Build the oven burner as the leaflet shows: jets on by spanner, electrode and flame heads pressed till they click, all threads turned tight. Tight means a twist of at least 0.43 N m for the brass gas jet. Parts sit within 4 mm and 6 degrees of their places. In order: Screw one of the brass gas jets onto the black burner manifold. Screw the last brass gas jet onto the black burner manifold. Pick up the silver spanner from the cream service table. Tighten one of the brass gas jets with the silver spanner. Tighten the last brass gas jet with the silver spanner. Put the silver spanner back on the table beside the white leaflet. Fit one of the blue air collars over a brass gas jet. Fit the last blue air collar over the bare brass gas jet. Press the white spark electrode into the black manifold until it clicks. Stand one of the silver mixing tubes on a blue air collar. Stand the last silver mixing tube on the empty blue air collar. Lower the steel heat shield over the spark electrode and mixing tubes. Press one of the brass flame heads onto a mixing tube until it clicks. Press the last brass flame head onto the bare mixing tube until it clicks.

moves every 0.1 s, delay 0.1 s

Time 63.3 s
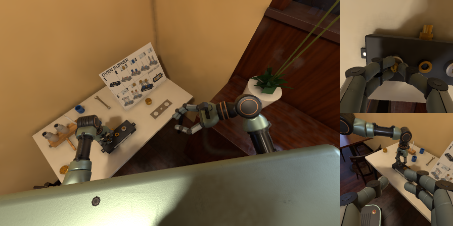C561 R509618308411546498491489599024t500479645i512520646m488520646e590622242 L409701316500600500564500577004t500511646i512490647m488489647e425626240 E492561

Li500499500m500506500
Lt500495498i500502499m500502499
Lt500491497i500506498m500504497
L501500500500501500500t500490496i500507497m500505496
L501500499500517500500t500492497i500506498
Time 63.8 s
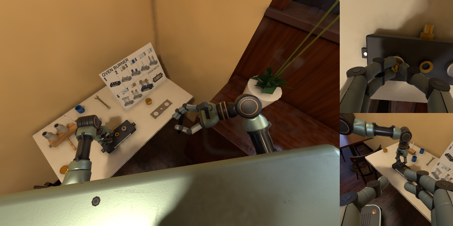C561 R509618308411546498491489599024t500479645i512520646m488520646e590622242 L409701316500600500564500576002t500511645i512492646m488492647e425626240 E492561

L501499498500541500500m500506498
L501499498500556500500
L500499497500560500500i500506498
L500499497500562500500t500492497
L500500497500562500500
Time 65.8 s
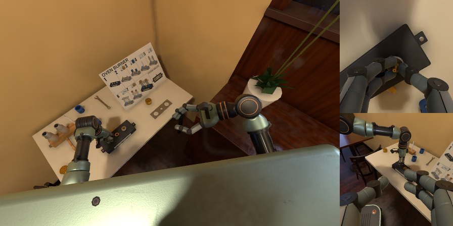C561 R509618308411546498491489599024t500479645i512520646m488520646e590622242 L408701315500600500400500495001t500510645i512492646m488493646e424626239 E492561

L500500501500562500500m500504499
L500500501500562500500
L501500500500560500500
L500500500500545500500
L500500500500521500500t500493497m500503499
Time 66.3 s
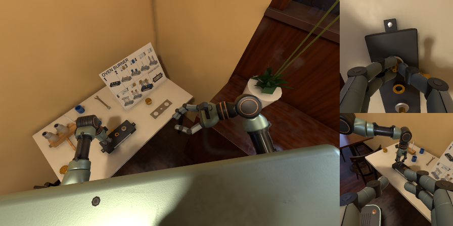C561 R509618308411546498491489599024t500479645i512520646m488520646e590622242 L408701316500600500457500590001t500511645i512493646m488493646e424626240 E492561

Lt500497499i500503499m500501500
Lt500501500i500499500m500499500
Lt500502500i500498500m500498500
Lt500503500i500497500m500497500
Lt500504500i500496500m500496500
Lt500505500i500492501m500492501
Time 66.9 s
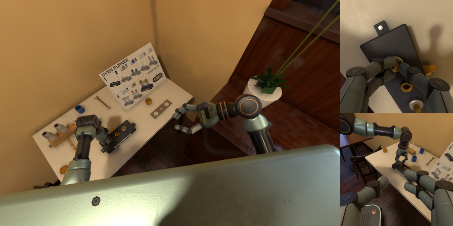C561 R509618308411546498491489599024t500479645i512520646m488520646e590622242 L408701316500600499466501594004t500513646i512491646m488491646e425626240 E492561

Lt500503500i500491501m500491501
Li500491501m500491501
Lm500492501
Li500495501
L500500498501483500500i500500501
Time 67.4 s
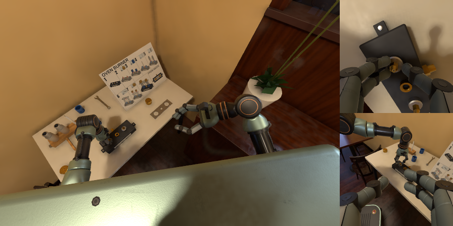C561 R509618308411546498491489599024t500479645i512520646m488520646e590622242 L408701316500600500466500594018t500517646i512482646m488483646e425626240 E492561

L499499499501461500500i500503500m500501500
L499499498500445500500m500503500
L499498499500442500500m500504500
L499499498500441500500
L499499498500441500500
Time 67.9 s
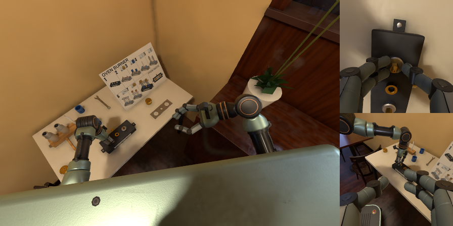C561 R509618308411546498491489599024t500479645i512520646m488520646e590622242 L408701316500600500415500553018t500517646i512482647m488482647e424626240 E492561

L500499498500441500500
L500499498500441500500
L501500498500441500500
L501500497500442500500
L501500498500458500500
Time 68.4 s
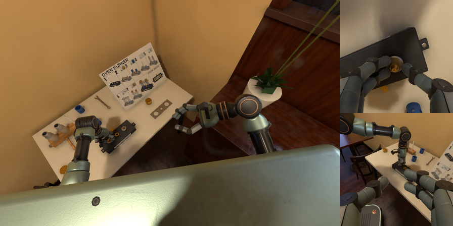C561 R509618308411546498491489599024t500479645i512520646m488520646e590622242 L408701315500600500412500453017t500517646i512483647m488483647e424626239 E492561

L500499498500480500500
L500499499500495500500
hold
L500500499t500498500m500503500
Lt500494500m500506500
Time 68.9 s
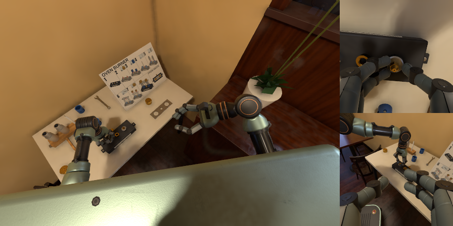C561 R509618308411546498491489599024t500479645i512520646m488520646e590622242 L408701315500600500436500423016t500517646i512483647m488483647e424626239 E492561

Lm500501500
Lt500494500m500501499
hold
Lt500497498i500503499m500506498
Lt500495497i500505498m500508498
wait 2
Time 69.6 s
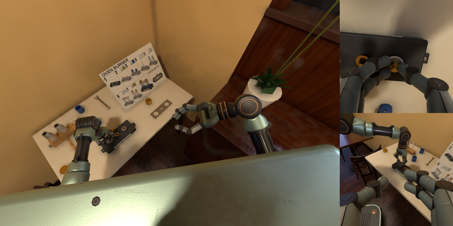C561 R509618308411546498491489599024t500479645i512520646m488520646e590622242 L408701315500600500436500424010t500511645i512483647m488484647e424626239 E492561

hold
Li500501500
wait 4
L500500499500516500500
L499500500500537501500
L500500500499551501500
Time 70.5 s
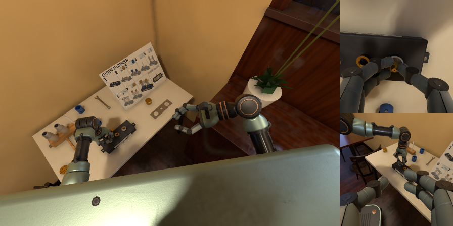C561 R509618308411546498491489599024t500479645i512520646m488520646e590622242 L408701315500600501430501429007t500511645i512488645m488484647e424626238 E492561

L501500499499556500500
L501499501500557500500t500495498i500503499m500502500
L501499501500557500500m500504499
L502499501500557500500t500494497
L502500500500557500500t500493497i500503499m500505498
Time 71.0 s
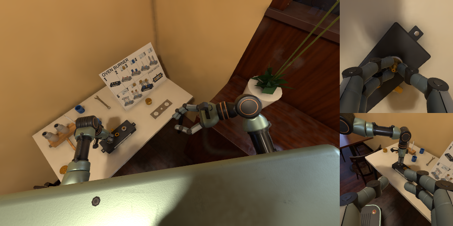C561 R509618308411546498491489599024t500479645i512520646m488520646e590622242 L408701316500600500401500515004t500510645i512488645m488490646e424626239 E492561

L502500500500557500500
L502499499500555500500m500503499
L502499499500541500500
L501499498500519500500
L501499498
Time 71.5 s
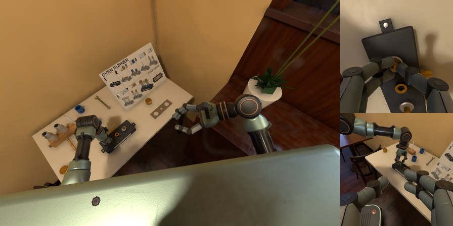C561 R509618308411546498491489599024t500479645i512520646m488520646e590622242 L409701316500600500453500588002t500510645i512489645m488491645e425626240 E492561

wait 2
Lt500495498i500501500m500502500
Lt500499500m500501500
Lt500501500i500499500m500499500
Lt500502500i500497500m500497500
Lt500503500i500496500m500496500
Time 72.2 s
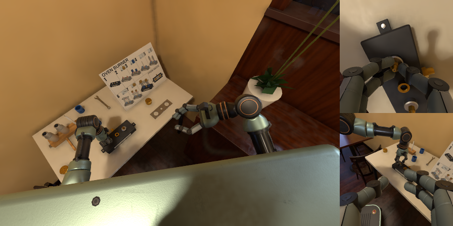C561 R509618308411546498491489599024t500479645i512520646m488520646e590622242 L409701316500600500457500590005t500512645i512488645m488491645e425626240 E492561

Lm500496500
Lt500502499i500500499m500497500
Li500501500m500497500
hold
Lm500498500
L500496500m500499500
L500488499m500500501
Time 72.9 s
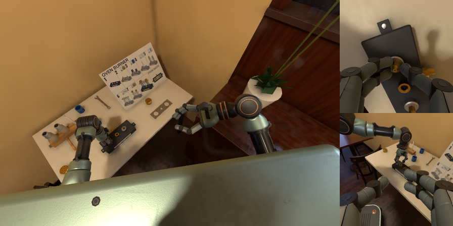C561 R509618308411546498491489599024t500479645i512520646m488520646e590622242 L409701316500600500456500590012t500515644i512486645m488485645e425626240 E492561

L500480499t500502501i500499501m500500501
L500479499i500498501m500499501
L500483499t500503501i500498501
L500490499m500499500
Li500498500m500499500
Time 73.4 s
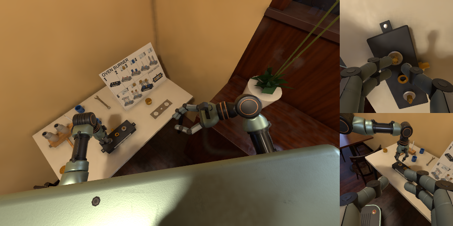C561 R509618308411546498491489599024t500479645i512520646m488520646e590622242 L409693316500600500456500590015t500517645i512485646m488485646e424626238 E492561

hold
Li500499500
Rt500499501i500501501m500501501 Lm500499500
Rt500489503i500511503m500511503
Rt500473505i500526504m500526504
Rt500457502i500542502m500542502
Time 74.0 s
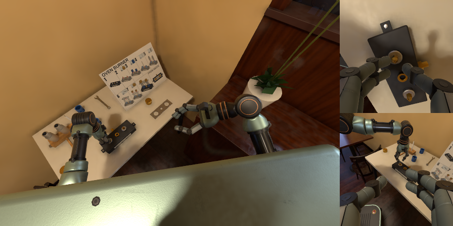C561 R509618308411546498491489599036t500473648i512526648m488526648e590622242 L409693316500600500456500590017t500518645i512483646m488483646e423626238 E492561

Rt500460497i500542497m500542497
Ri500529495m500529495
Rt500485495i500514496m500514496
hold
Rt500496499
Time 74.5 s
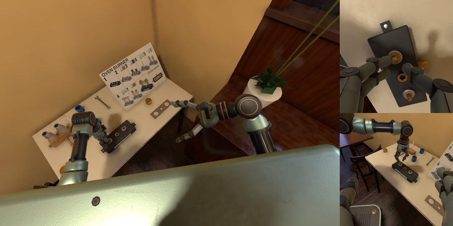C561 R509618308411546498491489599126t500425645i512573647m488573647e590622242 L409693316500600500456500590017t500518645i512483646m488483646e423626238 E492561

Rt500499500
Rt500511501i500492500m500492500 L503494499501495499500
Rt500513500i500488500m500488500 L508483501502485497500
Rt500511500i500488500m500488500 L513471502503473494500
Rt500508500i500489500m500489500 L517462503504463491500
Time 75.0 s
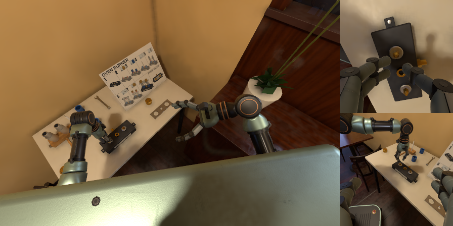C561 R509618308411546498491489599111t500435646i512564647m488564647e590622242 L411689317503600502445500583017t500518645i512483646m488483646e423626237 E492561

Rt500507500i500489500m500489500 L520456504503457489500
Rt500506500i500489500m500489500 L521455504502456488500
Rt500506500i500489500m500489500 L521455504500456486500
Rt500507499i500489495m500489495 L521455504499456485500
Rt500508500i500488491m500488491 L522455505497456484500
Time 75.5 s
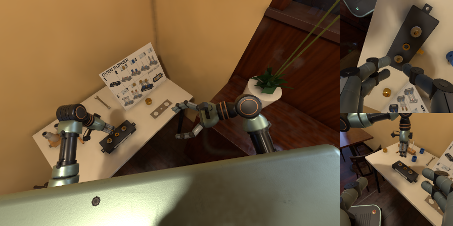C561 R509618308411546498491489599081t500446646i512545646m488545646e590622242 L423664320519597515403516515017t500518645i512483646m488483646e418625234 E492561

Rt500508500i500487485m500487485 L522456504496458482500
Rt500509496i500489488m500489488 L524456502495458480500
Rt500509493i500490493m500490493 L526457499492458478500
Rt500509489i500490498m500490498 L528460495490461476500
Rt500512487i500494499m500494499 L532461491487463474500
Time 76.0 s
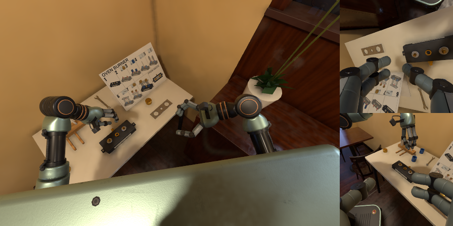C561 R509618308411546498491489599052t500459641i512528631m488528631e590622242 L434644321535591524423542452017t500518645i512483646m488483646e414623234 E492561

Rt500511491i500495500m500495500 L536464486485466471500
Rt500508495i500496500m500496500 L540467481482469469500
Rt500506499 L541472477481474468500
Rt500505500 L542475474480478468500
Rt500504500 L541479473480482469500
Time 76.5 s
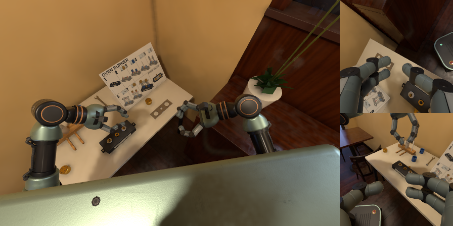C561 R509618308411546498491489599029t500474630i512520631m488520631e590622242 L456626312566570527492542410017t500518645i512483646m488483646e408621226 E492561

Rt500505499i500499499m500499499 L540481473480485471500
Rt500502500i500499500m500499500 L535484477481488475500
Rt500501499i500498499m500498499 L527488482485492481500
Rt500503498i500497499m500497499 L517492489491495487500
Rt500501500i500501500m500501500 L508496494496498494500
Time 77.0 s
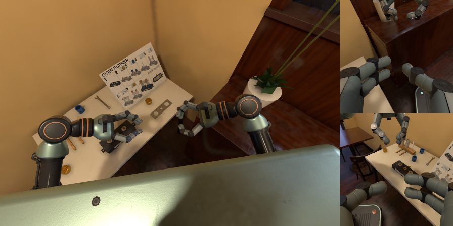C561 R509618308411546498491489599024t500478629i512519630m488519630e590622243 L472618302584549525520514403017t500518645i512483646m488483646e414622217 E492561

hold
Ri500502501m500502501
hold
L500499499500500500500
hold
R501499497
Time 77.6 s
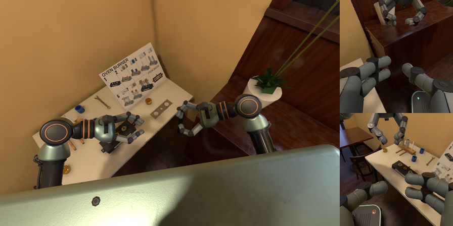C561 R509618308411546498491489599024t500479629i512520631m488520631e590622243 L473618302585547525522511403017t500518645i512483646m488483646e415622215 E492561

hold
hold
hold
B501500502
B505500508
B511500518
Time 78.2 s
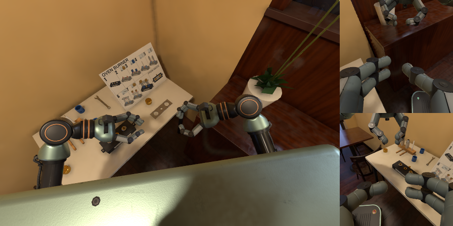C561 R509618308411546498491489599024t500479629i512520631m488520631e590622243 L473618302585547525522511403017t500518645i512483646m488483646e415622215 E492561

B519500529
R499500503 B525501538
L499501504 B531501548
B536502556
B541502565
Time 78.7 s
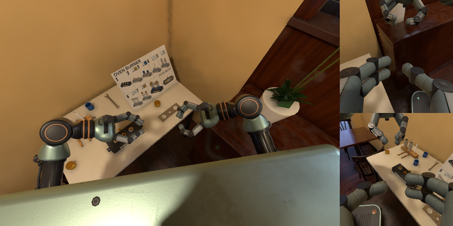C561 R509617308411546498491488599024t500479629i512520631m488520631e590622243 L473618302585547525522512403017t500518645i512483646m488483646e415622215 E492561

B544503570
B548503577
B552504582
B552504582
B553504584
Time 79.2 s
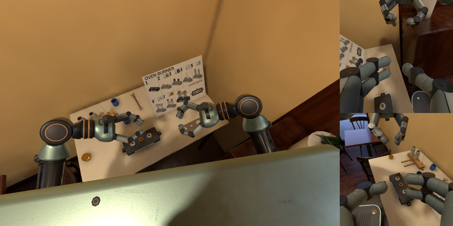C561 R509617308411546498491489599024t500479629i512520631m488520631e590622243 L473618302585547525522512403017t500518645i512483646m488483646e415622215 E492561

B553504586
B553504585
B551504582
B550503579
B545502571
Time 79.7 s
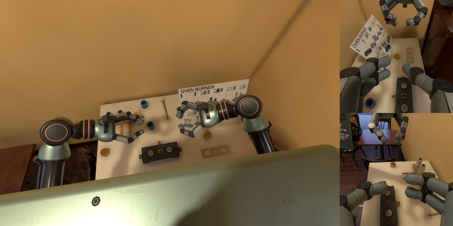C561 R509618307411546497491489599024t500479629i512520631m488520631e589622247 L473618302585547525522511403017t500518645i512483646m488483646e415622215 E492561

B541502565
B536502557
B531502550
B526501541
B519500530
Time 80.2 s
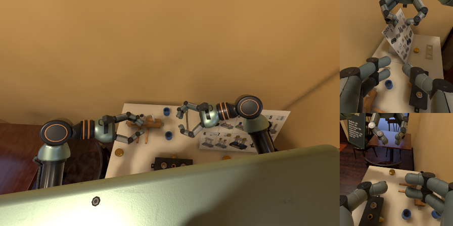C561 R509617307411546497491489599024t500479629i512520631m488520631e590622244 L473618301585547525522511403017t500518645i512483646m488483646e415622214 E492561

B512500520
B506500510
hold
hold
hold
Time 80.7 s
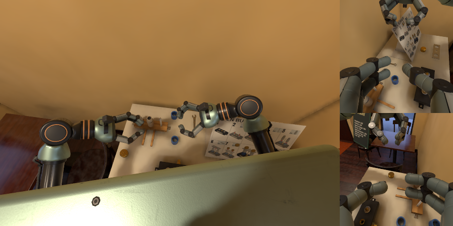C561 R509617307411546497491489599024t500479629i512520631m488520631e591622241 L473618301585547525522511403017t500518645i512483646m488483646e416622214 E492561

hold
hold
E498496
E489482
E481467
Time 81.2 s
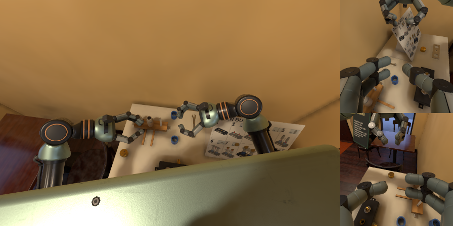C561 R509618307411546497491489599024t500479629i512520631m488520631e591622242 L473618302585547525522511403017t500518645i512483646m488483646e416622215 E492561

E478464
hold
hold
hold
hold
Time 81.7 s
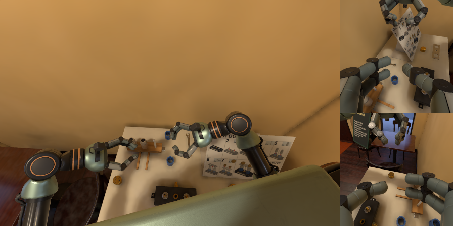C553 R503620306412546490483489598024t500479629i512520631m488520631e590624248 L468620297583547532530511405017t500518645i512483646m488483646e418624205 E487553

hold
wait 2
R507504509504499496500
R514509521509498491500
R521515534514497486500
R525518542516496483500
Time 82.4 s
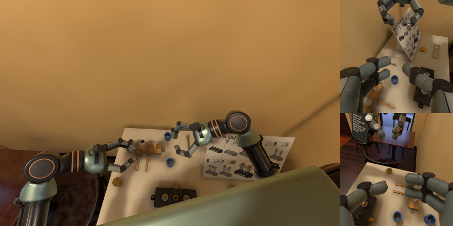C553 R505622310415552492481484597024t500479629i512520631m488520631e592624252 L467620297583547532530511405017t500518645i512483646m488483646e418624206 E487553

R528521547517495480500
R530524549519493478500
R529529547519491477500
R527535543518488477500
R523543535517485477500
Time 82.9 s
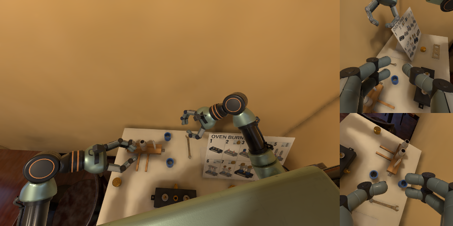C553 R521636336440580505459464584024t500479629i512520631m488520631e585624269 L467620297583547532530511405017t500518645i512483646m488483646e418624205 E487553

R520551528515481477500
R515557518512478478500
R510560511509476480500
R506563505507475482500
R504564501505474483500
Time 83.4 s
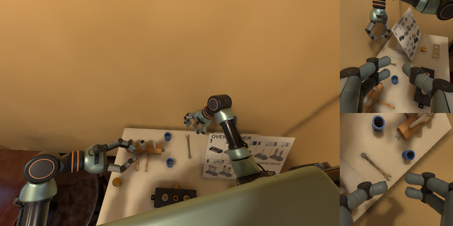C553 R530661347467594507424469557024t500479629i512520631m488520631e570628269 L467620297583547532530511405017t500518645i512483646m488483646e418624205 E487553

R504565499503474484500
R503565499501474485500
R503557499500476487500
R502548499500479489500
R502537499500484491500
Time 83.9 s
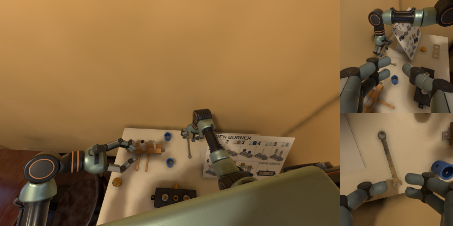C553 R533696348492600501401492512024t500479629i512520631m488520631e555628271 L468620297583547532530511405017t500518645i512483646m488483646e418624205 E487553

R502525499500490494500
R501512499500495497500
L501499498
hold
hold
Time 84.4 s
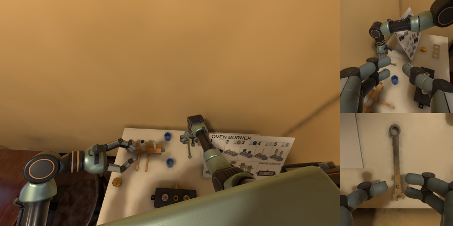C553 R533705348500600500400500498024t500479629i512520631m488520631e552627273 L468620296583547532530511405017t500518645i512483646m488483646e418624205 E487553

R500512500
R499525501
R499531500
R499528500
R500522499
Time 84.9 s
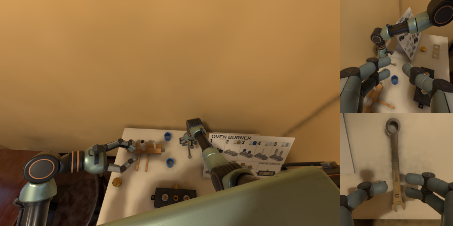C553 R533717349500600500400500498024t500479629i512520631m488520631e551626278 L468620296583547532530511405017t500518645i512483646m488483646e418624205 E487553

R500514499
R500506499
hold
hold
hold
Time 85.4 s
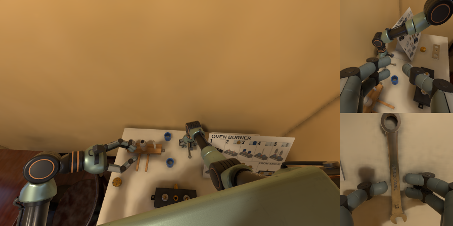C553 R532720349500600500400500499024t500479629i512520630m488520630e550625281 L468620296583547532530511405017t500518645i512483646m488483646e418624205 E487553

Rt500505500i500496500m500496500
Ri500495500m500495500
Rt500505500
Ri500496500m500495500
Rt500502501i500496501m500496501
Rt500502501i500496501m500496501
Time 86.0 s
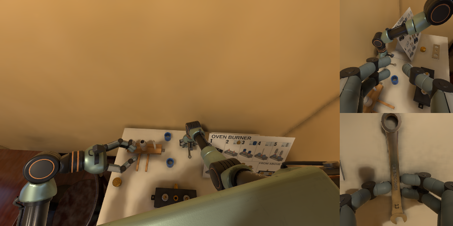C553 R532721349500600500400500498013t500484629i512514630m488514630e550625281 L468620296583547532530511405017t500518645i512483646m488483646e418624205 E487553

Rt500500501i500495500m500495500
Rt500498500i500495500m500500499
Rt500503498i500498499m500498499
hold
Rt500505498m500497499
hold
Rt500503499i500498499
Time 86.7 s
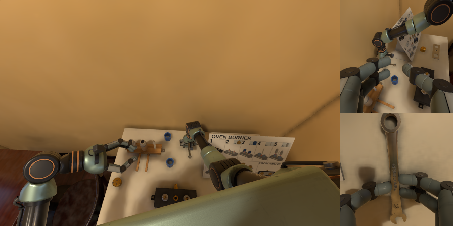C553 R532720349500600500400500499009t500485629i512511630m488511630e550625281 L468620296583547532530511405017t500518645i512483646m488483646e418624205 E487553

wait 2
R502497499
R502493499
R501490499
R500487499
R500479499t500504498i500497499m500496498
